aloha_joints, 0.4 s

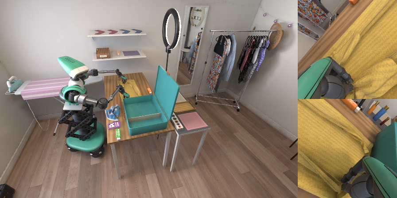R joints 83 22 -75 83 50 -81 59, 600 -25 808, -20 0 -98, 98 0 -20, 0, tips 14 38 125, 22 50 126, 8 51 126, -12 47 122, -28 49 109. L joints 77 60 -63 71 70 -61 3, 637 437 813, -12 10 -99, -99 8 13, 0, tips 15 -39 125, 21 -52 126, 3 -47 126, -13 -47 122, -28 -49 110. Torso joints 178. Base. Camera 470 -1548 1895, 23 78 -58, 96 -27 2
[1.339, 1.039, -1.105, 1.231, 1.229, -1.060, 0.052, 0.00, 0.015, -0.039, 0.125, 0.021, -0.052, 0.126, 0.003, -0.047, 0.126, -0.013, -0.047, 0.122, -0.028, -0.049, 0.110, 1.443, 0.378, -1.311, 1.442, 0.867, -1.416, 1.021, 0.00, 0.014, 0.038, 0.125, 0.022, 0.050, 0.126, 0.008, 0.051, 0.126, -0.012, 0.047, 0.122, -0.028, 0.049, 0.109, 0.178, 0.000, 0.000, 0.000]

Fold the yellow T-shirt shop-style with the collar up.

[1.341, 1.020, -1.106, 1.206, 1.226, -1.056, 0.043, 0.00, 0.021, -0.080, 0.100, 0.019, -0.028, 0.114, 0.006, -0.035, 0.118, -0.013, -0.047, 0.122, -0.028, -0.049, 0.110, 1.443, 0.375, -1.311, 1.432, 0.866, -1.412, 1.015, 0.00, 0.021, 0.081, 0.101, 0.018, 0.026, 0.114, 0.005, 0.038, 0.118, -0.012, 0.047, 0.121, -0.028, 0.050, 0.109, 0.178, 0.000, 0.000, 0.000]
